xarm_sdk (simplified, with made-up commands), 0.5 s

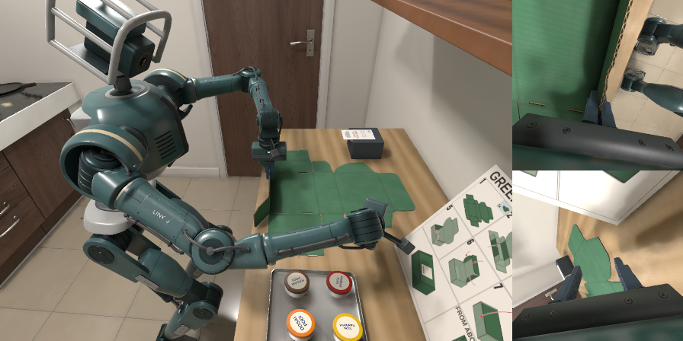R 684 -158 845, 37 70 -61, -28 -55 -79, 59. L 398 92 815, -1 -2 -100, -100 -2 1, 3. Base. Camera 453 -740 1417, -10 82 -57, 100 8 -6
right.set_servo_cartesian([683.5, -158.4, 845.1, -127.9, -0.3, -27.5])
right.set_gripper_position(459)
left.set_servo_cartesian([398.0, 91.7, 814.7, 179.4, -1.0, -88.9])
left.set_gripper_position(21)
base.move(0.0, 0.0, 0.0)

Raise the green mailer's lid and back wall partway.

right.set_servo_cartesian([683.6, -158.4, 845.1, -127.9, -0.3, -27.5])
left.set_servo_cartesian([396.4, 97.1, 814.7, 179.4, -1.0, -91.9])
left.set_gripper_position(0)
base.move(-0.1, -0.1, 0.0)
